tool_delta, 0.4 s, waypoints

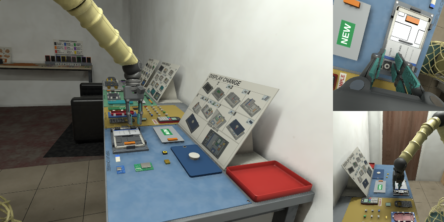R -122 296 819, 8 97 -25, -95 1 -30, 27. Base. Camera 354, 2 29 96, 100 -5 0

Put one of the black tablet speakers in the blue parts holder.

R486504511500499500500 B500500500
